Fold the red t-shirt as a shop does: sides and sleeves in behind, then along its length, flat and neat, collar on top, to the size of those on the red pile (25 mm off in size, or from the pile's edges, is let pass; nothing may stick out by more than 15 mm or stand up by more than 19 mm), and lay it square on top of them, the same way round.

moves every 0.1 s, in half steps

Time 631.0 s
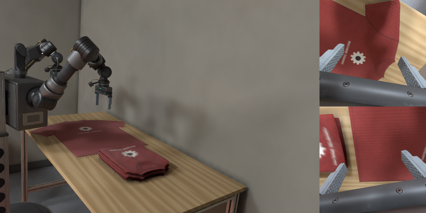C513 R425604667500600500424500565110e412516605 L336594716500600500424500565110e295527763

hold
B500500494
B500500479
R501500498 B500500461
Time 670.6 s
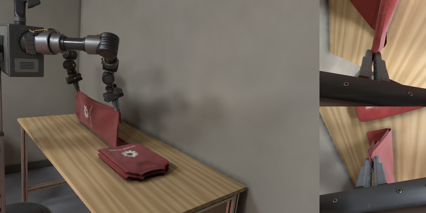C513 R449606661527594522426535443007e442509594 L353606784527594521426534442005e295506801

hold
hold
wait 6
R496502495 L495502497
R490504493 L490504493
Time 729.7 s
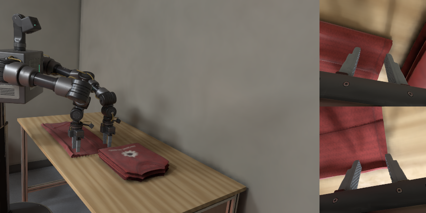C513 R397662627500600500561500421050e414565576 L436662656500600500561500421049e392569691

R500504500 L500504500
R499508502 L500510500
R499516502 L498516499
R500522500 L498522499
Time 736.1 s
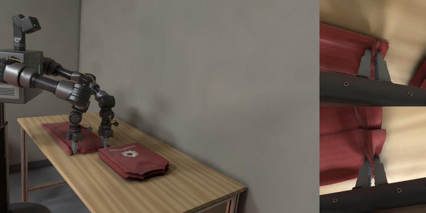C513 R394668631500600500561500421008e413571581 L433668660500600500561500421009e393573697

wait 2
R497500501 L498500504
R496492503 L497492505
R494480506 L495482509
R493470510500498500500 L492470511
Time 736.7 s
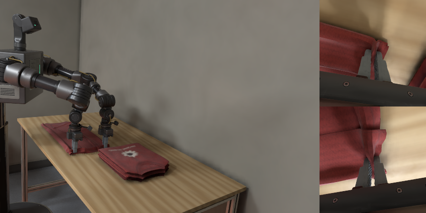C513 R394666632500600500561500421008e413570581 L432666661500600501561501421009e393572700

R491462513 L489462517498498499500
R489458517 L485458519e513466548
R484460521e506458531 L483460523e512458545
R481462526e507448542 L481462526e511456542
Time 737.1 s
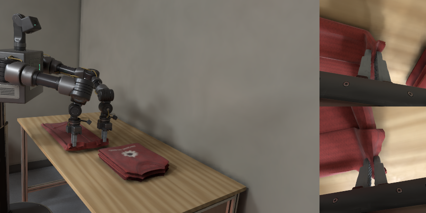C513 R391658635500600500562500421008e415563586 L430658665501600500562499421009e396565710

R479464527e504456543 L478464529e510458541
R477462531e502466539 L475464530e506460544
R474464531e499474540 L474464531e503460545
R473466533e498474542 L476466532e502460542
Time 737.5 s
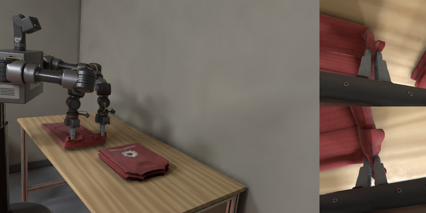C513 R386650641500600500562500421008e415555595 L425650671501600500562499421009e397556720

R473468533e494460549 L476466532e501464541
R476466532e493448551 L474466531e498468542
R476466532e491456547 L474466531
R475466530e491466538 L477464531e495464538
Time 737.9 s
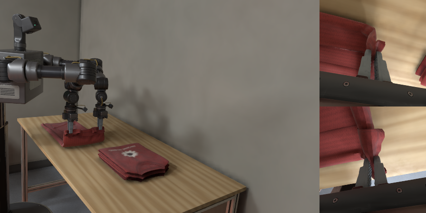C513 R381643648500600500562500421008e414546605 L419643678501600500562499421009e396549729

R475464530e491470534 L478464529e494454528
R478464529e489470533 L478464529e493456530
R478466529e489470533 L476466528
R477466531 L478464529
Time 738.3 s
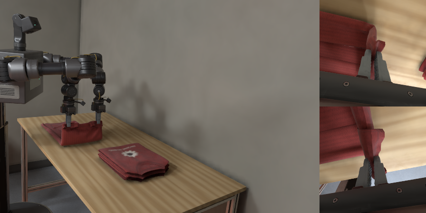C513 R376635654500600500562500421008e411539613 L414635684501600500562499421009e394540736

R477466531 L477466531
R478464529 L477464531
R477464531 L476464528
R478466529 L479466527e484462530
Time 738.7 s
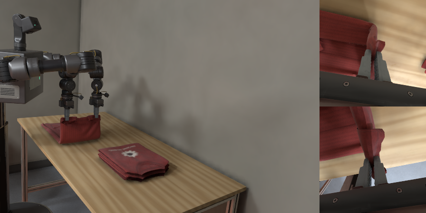C513 R371627661500600500562500421008e408533620 L409627691501600500562499421009e391535744

R480470525 L480472525e484454517
R482474520 L484474521
R487482516 L487480516
R493488510 L493488510
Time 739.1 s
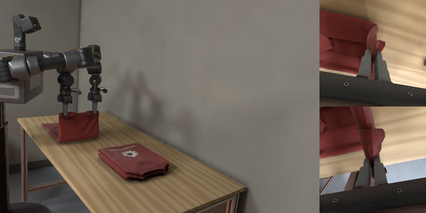C513 R367622666500600500562500421008e405529625 L406622695500600500562500421009e388527748

R497494505 L497494505
L499498502
R500500500502500501500
hold
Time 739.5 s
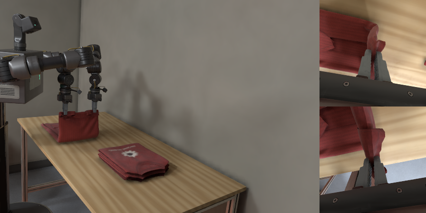C513 R367621666500600500562500421008e405528625 L405621696500600500562500421009e388527749

hold
hold
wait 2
R499500497 L502500496 B500500501
B500500503
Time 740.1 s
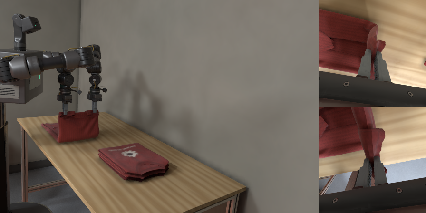C513 R367621666500600500562501421008e405529625 L406621696500600500562500421009e388527749

R500500496500502500500 L500500496500502500500 B500500506
L501500494 B500500508
R502500496 L502500492500502500500 B500500510
R502500492500502500500 L504500488500504500500 B500500512
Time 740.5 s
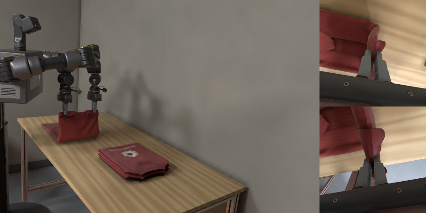C513 R367621667500600500563500422008e406529626 L405621697500600500563500422009e386527750

R501500489500504500500 L506500485500504500500 B500500514
R502500488500506500500 L508498481500504500500 B500500515
R503500486500506500500 L509498480500506500500 B500500517
R504500484500506500500 L511500476500506500500 B500500518
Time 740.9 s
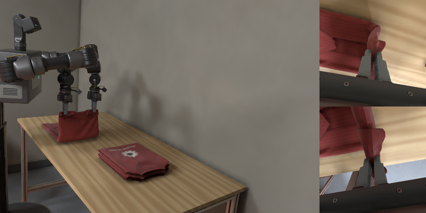C513 R367621668500600501563501423008e408529630 L404621699500600500563500422009e383527750

R504500484500506500500 L511500474500506500500 B500500520
R503500481500506500500 L512500473500508500500 B500500521
R504498480498508499500 L513500471500508500500 B500500522
R505498478498508499500 L513500468500508500500 B500500522
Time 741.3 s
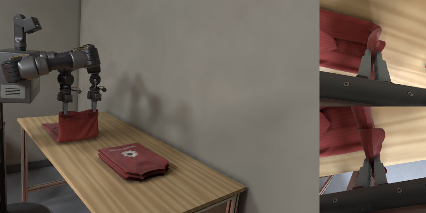C513 R366621669500600500564500423008e410529634 L404621700500600500564500423009e379527750

R505500478500508500500 L513498466500508500500 B500500523
R506500476500510500500 L515498463500508500500 B500500524
R506500476499510502500 L515500463498508499500e511494463 B500500524
R506500476500508500500 L515500463498510499500e511494463 B500500523
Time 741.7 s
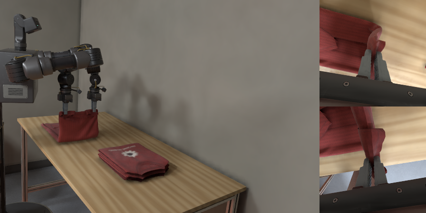C513 R366621669499600500565500424008e413528639 L403621700500600500565500424009e375527748

R506500476500510500500 L517498464500510500500 B500500523
R506500476500510500500 L514498465500510500500 B500500523
R504500475500508500500 L514500465501510498500 B500500523
R505500478500508500500 L516500466501508498500 B500500521
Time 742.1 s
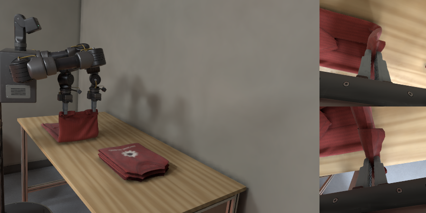C513 R366621669500600500565500424008e416528643 L403621700500600500564500424009e371527746

R505500478500510500500 L516500466500508500500 B500500519
R505500478500510500500 L514500465500508500500 B500500519
R504500480500508500500 L513500468500508500500 B500500517
R505498482500506500500e504490488 L513500471500508500500 B500500516
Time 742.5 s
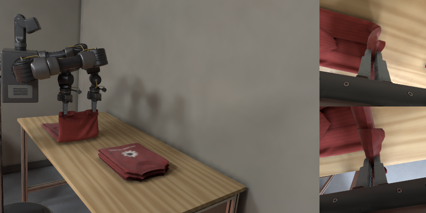C513 R366621669500600500564501423008e418528647 L404621699500600500564500423009e368528743

R503498481500506500500e498478490 L511500474498508499500 B500500514
R502500483500506500500e484446496 L509500475498506499500 B500500512
R503500486498506499500e463410505 L510498478500506500500 B500500510
R502498488e451402510 L509498480 B500500508
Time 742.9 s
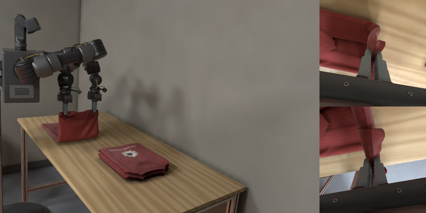C513 R367621668500600500563500423008e414518652 L405621698499600500563500422009e366528740

R501498489500504500500e451420510 L507498483501504498500 B500500506
R502498492501504503500e465450502 L505500487
R504498493499504502500e485474499 L506500489500502500500 B500500501
R503500495 L505500491500502500500
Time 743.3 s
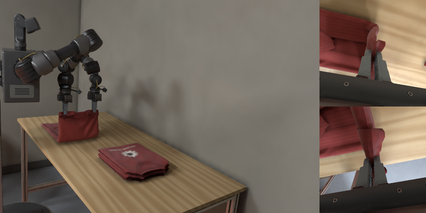C513 R367621667500600500562500421008e406505654 L405621697500600500562500422009e366528738

R500500496 L503500495500502500500
R499500497 L499500497
hold
hold
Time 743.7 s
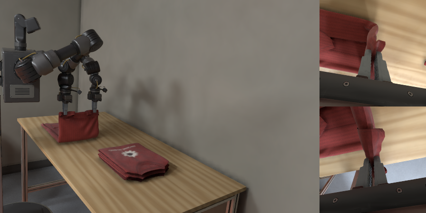C513 R367621666500600500562500421008e407506654 L405621696500600500562500421009e366528737

hold
hold
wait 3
R498494504 L498494504
R494488506 L496488507
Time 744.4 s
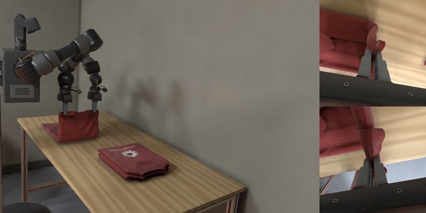C513 R367620666500600500562500421008e407505654 L405620696500600500562500421009e366528737

R492480511 L492480511
R489474517 L487474516
R485466524 L483466523
R481462526 L481462526
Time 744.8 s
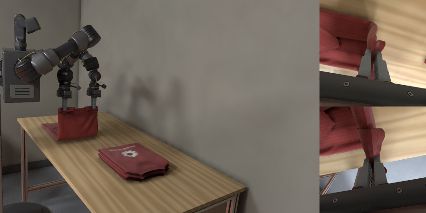C513 R364614670500600500562500421008e403500653 L403614700500600500562500421009e364524742

R479462530 L481462531
R480466533 L480464533
R480468533500502500500 L479468532
R479470534502502501500e471474503 L478470533501502503500
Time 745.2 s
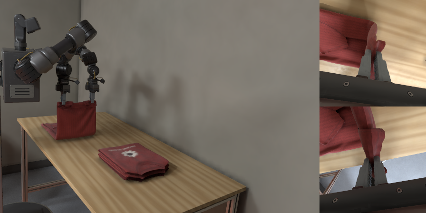C513 R360607677500600500561500421008e398494653 L398607707500600500562500421009e359518749

R476470537504500502500 L478470536504500505500
R475470539505500503500 L477470538504500505500e475460514
R475474539505500503500 L475474539505500503500e471454512
R475482539504500505500 L473480538505500503500e474464515
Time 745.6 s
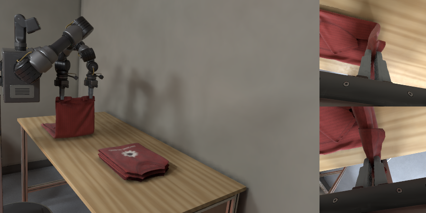C513 R355602684498600502561503421008e392490653 L394602714498600503561503421009e354510753

R475496539506500506500 L472494539504500505500
R473510538506500506500 L472510539504500505500
R473520538505500503500 L475522539506500506500
R471528537505500503500 L474530536506500506500
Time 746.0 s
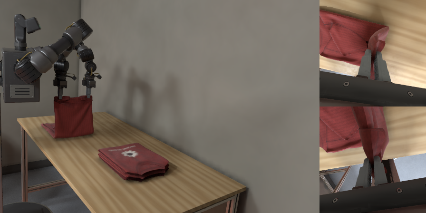C513 R349604694495600507561508421008e390492659 L387604723494600507561509421008e351509757

R473530533 L473530533
R474530531504500502500 L474530531502500501500
R477532531 L475532530
R478536529 L478534529
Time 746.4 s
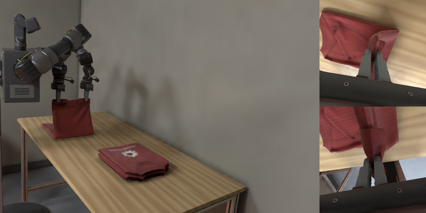C513 R343611700494599508561510421008e387499667 L382611730493599508561510421008e349513763

R482532525 L482532525
R485526519e502542526 L485528519
R489520512e512542520 L489520512
R494514508e509530514 L494512508
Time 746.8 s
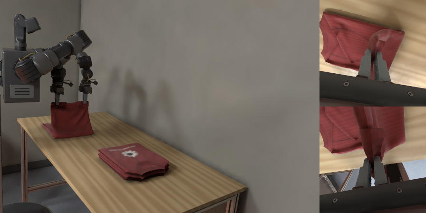C513 R340616704494599508561510421008e386507673 L379616734493599508561510421008e348517768

Re503514506 L496506503
R497502501
hold
L500500500
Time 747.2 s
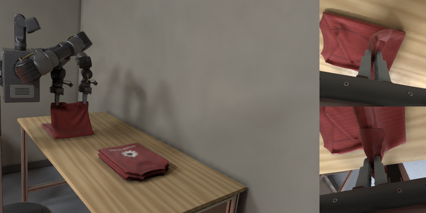C513 R340617705494599508561510421008e387509674 L379617734493599508561510421008e347518768

hold
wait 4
R501498498 L501498498 B500500501
B500500503
R502500496 L504500497500502500500 B500500505
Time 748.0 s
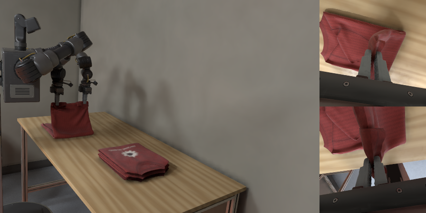C513 R340617705494599508561511422008e387509674 L379617734493599508561510422008e347518768

R502500496500502500500 L505500496 B500500507
R504500497 L506500494500502500500 B500500509
R505500496500502500500 L506500492 B500500511
R506500494500504500500 L510500490500504500500 B500500513
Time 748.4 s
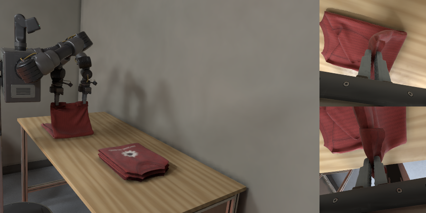C513 R339617705494599508562510422008e387509676 L377617735493599508562510422008e345518769

R508500493500504500500 L512500486 B500500515
R511500492500506500500 L515500485500506500500 B500500516
R512500490500506500500 L518498483501506498500 B500500517
R513500489500506500500 L519498481501506498500 B500500518
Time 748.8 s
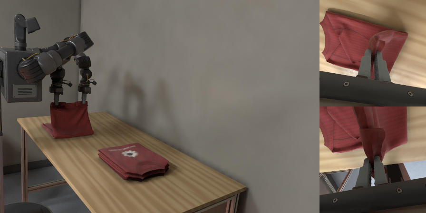C513 R339617706493599508563511423008e388509679 L377617736494599508563510423008e342518768

R514500487500506500500 L520500479500508500500e517494473 B500500520
R514500487500508500500 L522500476500508500500 B500500521
R516500488500508500500 L524498477500508500500 B500500522
R516498486500508500500 L525498475500508500500 B500500523
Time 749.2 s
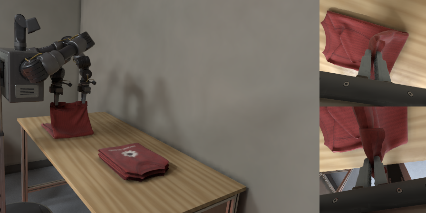C513 R339617706493599508564511424008e388509684 L376617737493599508563511423008e339518765

R516498486500510500500 L526500473500508500500 B500500523
R517500484500510500500 L529500472500510500500 B500500523
R518500483500510500500 L529500472500510500500 B500500524
R519500485500510500500 L529500472500510500500 B500500524
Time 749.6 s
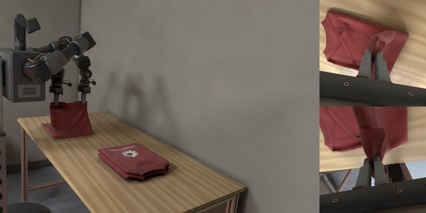C513 R338617706493599508563511423008e389508688 L376617737493599508564511424008e335518762

R519500485500508500500 L529500472501510498500 B500500523
R517500484500510500500 L529500470501510498500 B500500523
R518500483500510500500 L529500470500510500500 B500500523
R517500484500510500500 L529500472500508500500 B500500523
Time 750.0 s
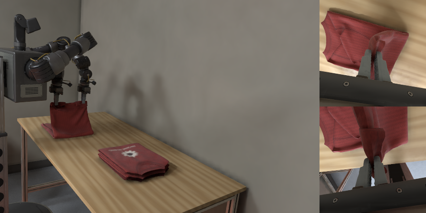C513 R338617706493599508563511423008e390508693 L376617737493599508563511423008e333519758

R519500485500508500500e510492490 L529498472500508500500 B500500522
R517500484498508499500 L529498472500510500500 B500500521
R516498486500508500500 L526500473500510500500 B500500519
R516498486500510500500 L525500475500508500500 B500500518
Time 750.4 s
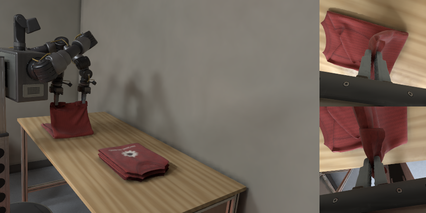C513 R339617706493599508563511423008e390507697 L376617736493599508563511423008e331520754

R516500486500508500500 L524500477500508500500 B500500517
R516500488500508500500 L523500478501508498500 B500500515
R513500489500508500500 L520500479501506498500 B500500514
R512500490500506500500 L519498481500506500500 B500500512
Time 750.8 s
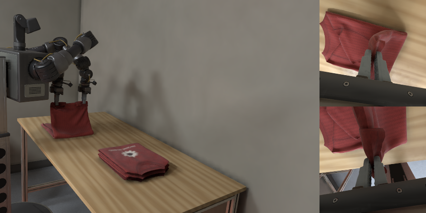C513 R339617705493599508562510422008e390506701 L377617736493599509563511423008e329521750

R510500490500504500500 L518498483500506500500 B500500510
R509500491500504500500 L516500483500506500500 B500500508
R508500493500504500500 L512500486500504500500 B500500507
R507500495500504500500 L509500491 B500500505
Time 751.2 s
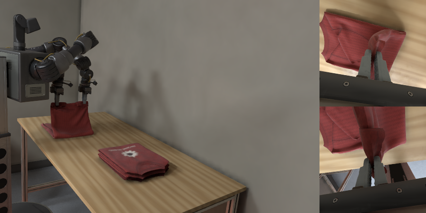C513 R340617705493599508562511422008e390506702 L378617735493599509562511422008e329521747

R505500496 L508500493500502500500
R505498496500502500500 L506500494500504500500
R505498496500502500500 L506500494
R502500496500502500500 L505500496
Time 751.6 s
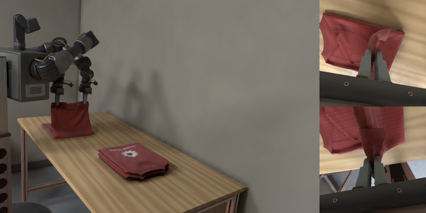C513 R341617704494599508560510421008e391506702 L379617734494599509560511421008e330521746

hold
hold
hold
hold
hold
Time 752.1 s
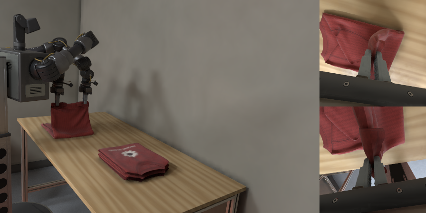C513 R341617704494599508560510421008e391506702 L379617733494599509560511421008e330522745

R496500503 L496500503
R493502510 L493500510
R486502518498500499500 L485502519498500499500
R481504524 L480506525
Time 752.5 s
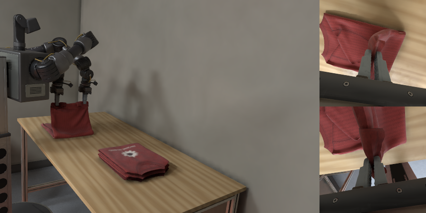C513 R340617705494599508560510421008e390507703 L379617735494599509560511421008e329521748

R474508531498498499500 L474508531498500499500
R472512535499498497500 L470510534496498498500
R472514535499500497500 L472512535
R473514533498500499500 L472516535498500499500
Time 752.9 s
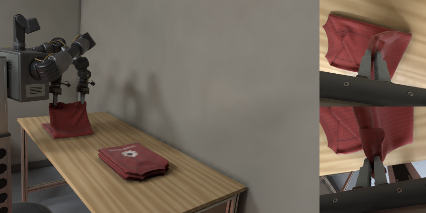C513 R335619712495600507561508421008e384510707 L373619741495600506561508421008e323522756

R474516531498500499500 L473518533498500499500
R476518532498500499500 L474518531496500498500
R476522532498500499500 L474520531
R477526531499500497500 L477524531499500497500
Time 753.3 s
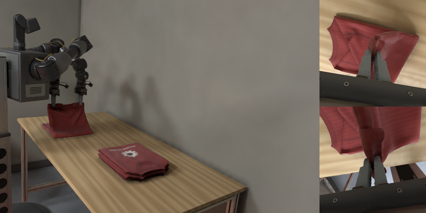C513 R329623719496600505561506421008e378515711 L367623748496600505561506421008e318524764

R478530529499500497500 L478530529
R479530527e482546520 L478532529498500499500
R481528524498500499500e491546518 L480528525498500499500
R485526519e492544514 L485526519498500499500
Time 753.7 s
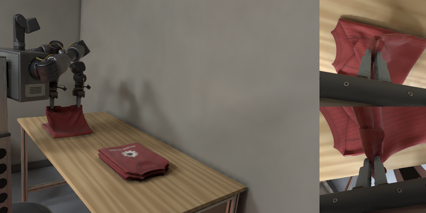C513 R324630726497600503561504421008e374523715 L362630755497600503561504421008e314529769

R491520513e499538511 L491520513
R492512507e501528507 L494512508
Re498514504 L496504503
hold
